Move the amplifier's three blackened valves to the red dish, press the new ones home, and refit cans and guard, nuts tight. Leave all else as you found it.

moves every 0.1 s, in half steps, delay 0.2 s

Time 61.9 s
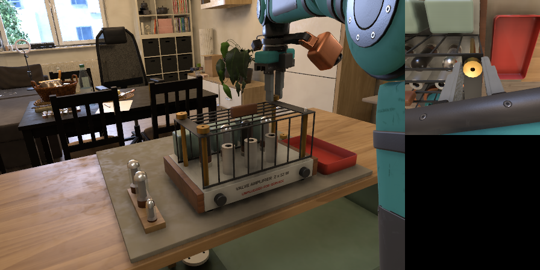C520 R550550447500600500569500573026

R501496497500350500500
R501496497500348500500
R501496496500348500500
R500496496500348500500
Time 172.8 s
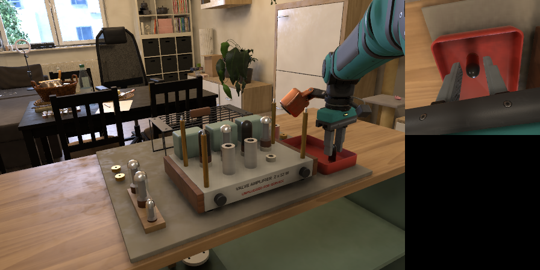C520 R591589437500600500414500449033

R499456497
R499420497500500500509
R498388496
R489368496
R472360492
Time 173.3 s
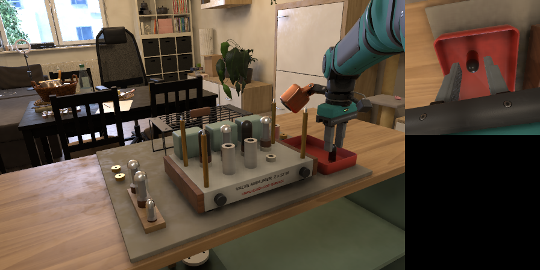C520 R591582437500600500414500449042

R447368484500498500500
R420382478500494500500
R397404473500488500500
R379428468500480500500
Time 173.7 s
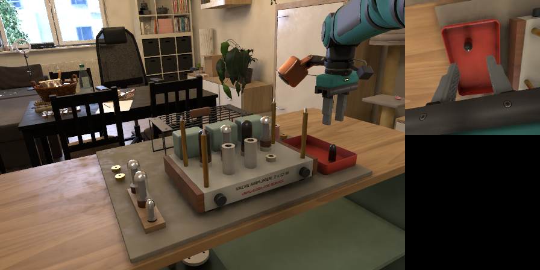C520 R586561436500600500414500448042

R368450466500474500500
R360466464500470500500
R358480463500470500500
R355492464499470502500
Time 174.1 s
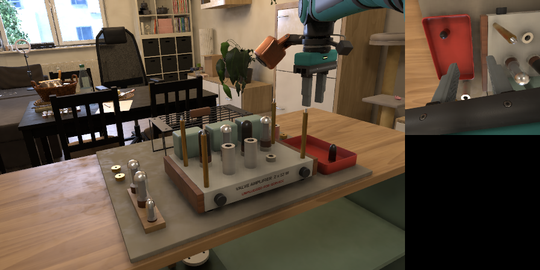C520 R567550432500600500420500439042

R355500462499470502500
R354506462499470501500
R356506462501470501500
R355510462501470501500
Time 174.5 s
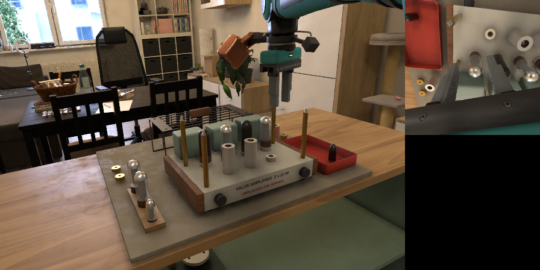C520 R544548426501600500432500427042

R354510463500470503500
R354512464500470503500
R364524466500470503500
R380544468501472502500
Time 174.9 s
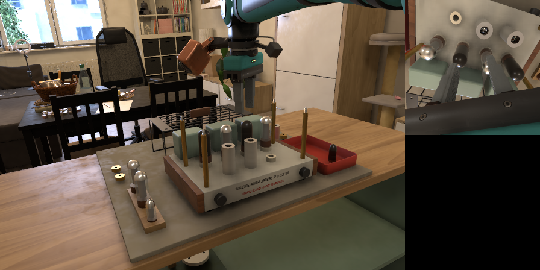C520 R521550421501600500445501417042

R409562474501478502500
R444572484501486502500
R476570492
R494558496
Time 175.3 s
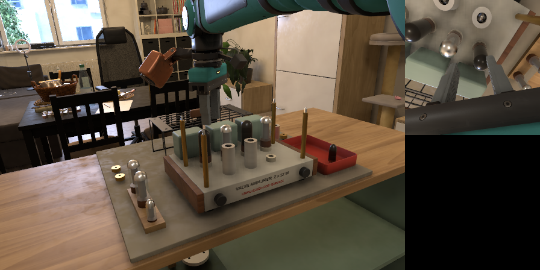C520 R503557416501600501457501410042

R498538496
R498520496
R499508498500500500500
hold
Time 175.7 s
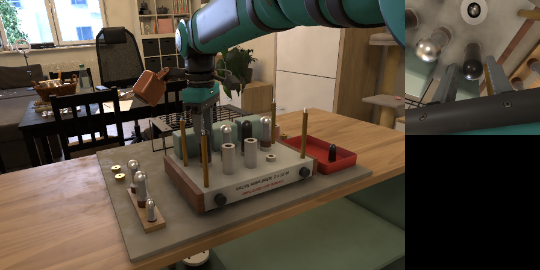C520 R501566416500600500459500409042

R501498497
hold
R500496496500500500492
hold
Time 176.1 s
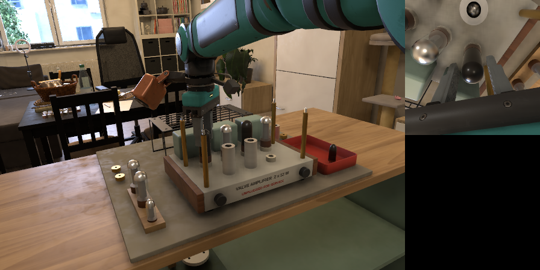C520 R501567416500600500459500409042

R499498498500500500492
hold
R499498498500500500492
hold
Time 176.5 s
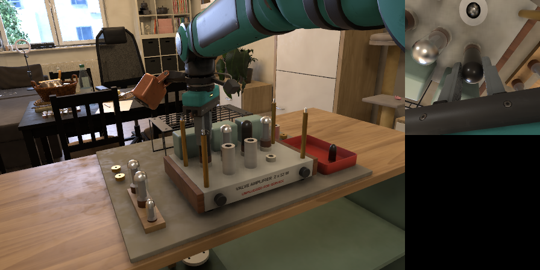C520 R501567416500600500459500409029

R499496498500500500492
R499490498
R499480498
R501464497501504502500
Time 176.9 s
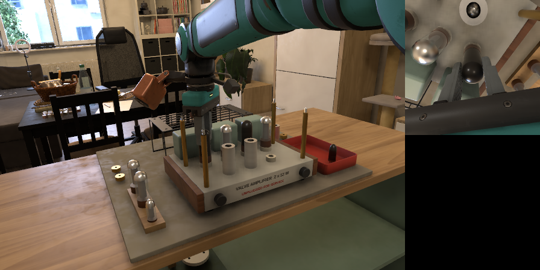C520 R501567416500600500459500409029

R501446497503510501500
R501418497503514501500
R502402499502516499500
R508386503500518500500
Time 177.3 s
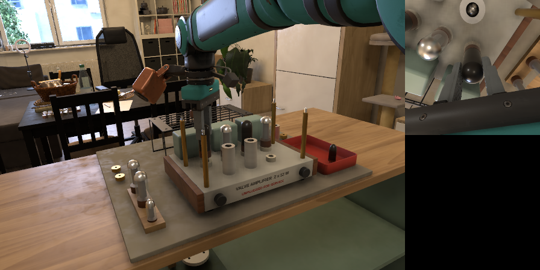C520 R501560416500600500455500411029

R522374507500518500500
R548378517500518500500
R575392525500518500500
R601424538500520500500
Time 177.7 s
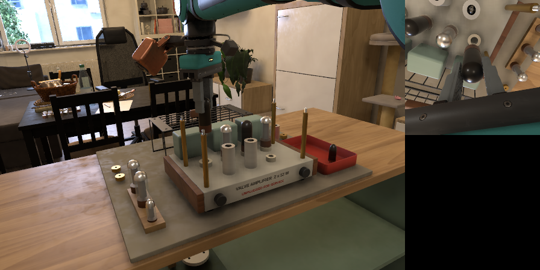C520 R504542417500600500447500415029

R620452544500520500500
R629482549499520498500
R633502549500518497500
R632518549500518497500
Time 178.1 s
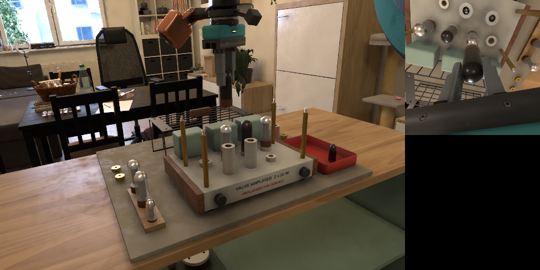C520 R521532424499600500438499422029

R632530549502518499500
R633538549502518499500
R631540548501518499500
R629542548500518497500
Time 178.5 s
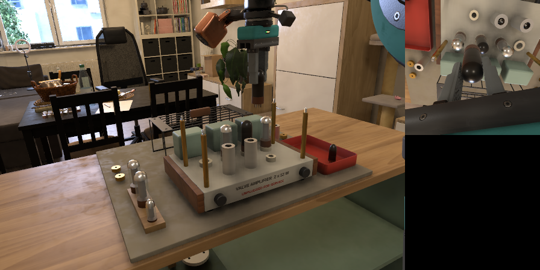C520 R542536432499600500430499428029

R627546548500518497500
R626556547500518497500
R620566545501518499500
R606580539500518500500
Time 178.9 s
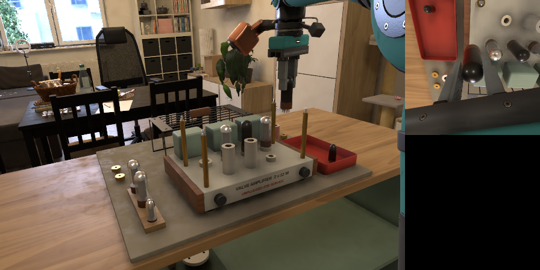C520 R562543440500600500424500436029

R587590531500518500500
R561590522501518498500
R539578511501518498500
R518550502
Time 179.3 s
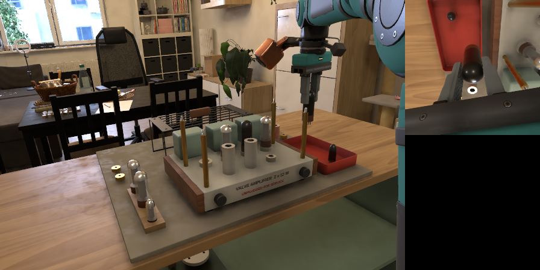C520 R577557447500600499417499444029

hold
R501506498
R501500498500502500500
hold
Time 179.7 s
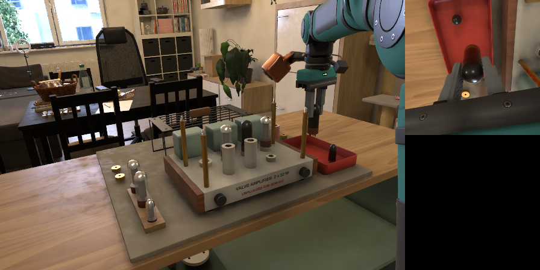C520 R579564447500600500415500448029

hold
hold
R499522497
R499548497
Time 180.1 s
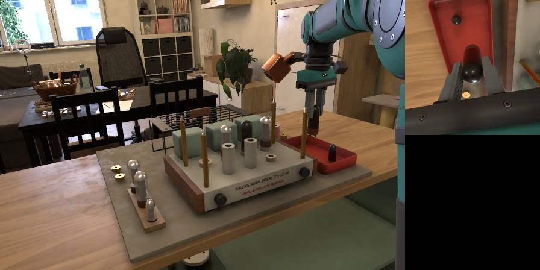C520 R579564447500600500414500449029

R499570497
R499574497
R500564496
R500548496
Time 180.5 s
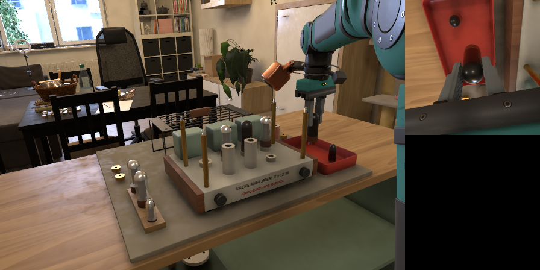C520 R579573447500600499414500449029

R499532497
R499522497
R499512497
hold
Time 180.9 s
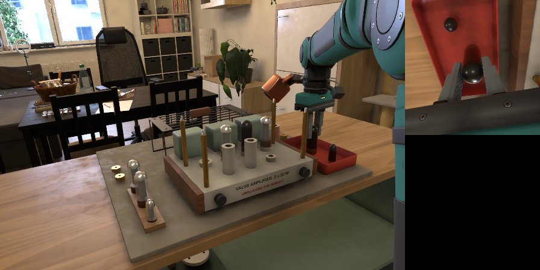C520 R579580447500600499414500449029

hold
R501498498502500501513
hold
hold
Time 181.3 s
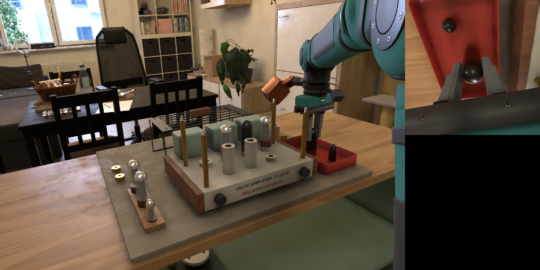C520 R579581447500600500414500449042

R500496496500500500500
R499492497
R499472497
R499444497500498500500
R496408495500490500500
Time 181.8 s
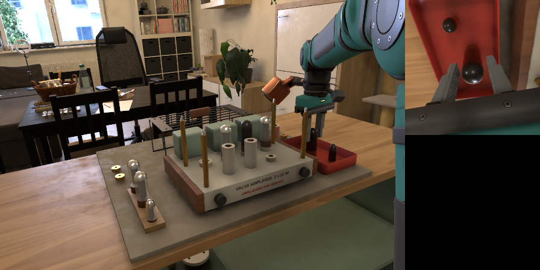C520 R579581447500600500414500449042

R488382493500482500500
R471372487500474500500
R447376479500472500500
R422394469500472500500
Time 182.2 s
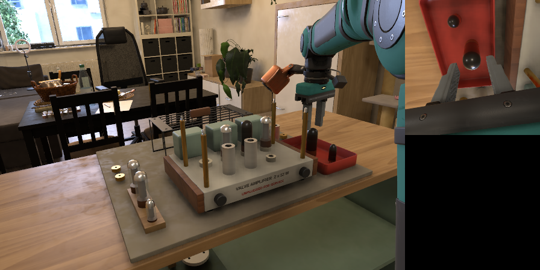C520 R578567447500600500417500444042

R400412463500472500500
R385432456500472500500
R376448453500470500500
R371466452500470500500
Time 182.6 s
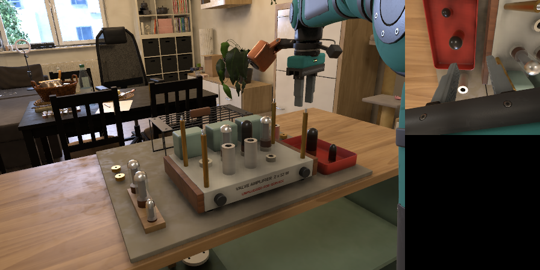C520 R566551443500600500427500432042

R367478450500470500500
R369502450498472501500
R376524454500472503500
R401560461500472503500
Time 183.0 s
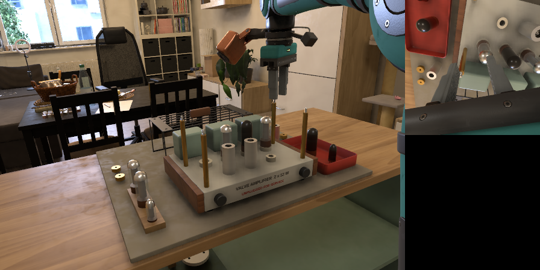C520 R545546436501600500439501420042

R430586473499472503500
R462592484501476502500
R483584491500480500500
R495564494
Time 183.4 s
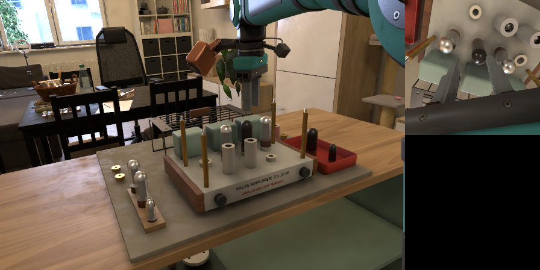C520 R530555430500600500453500412042

R498546496
R499526498
R499512498501498502500
R501502497
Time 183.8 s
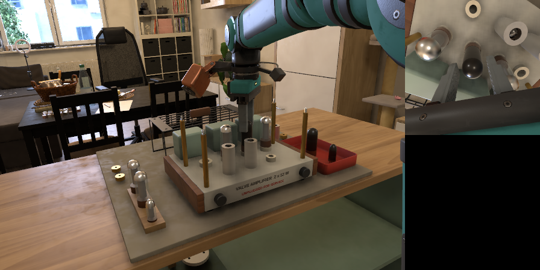C520 R529566429501600500459500409042

hold
hold
hold
R499496498500500500492
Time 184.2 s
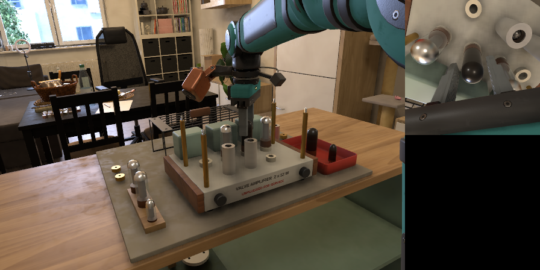C520 R529567430500600500459500409042

hold
R499496498500500500492
hold
R501498497500500500492
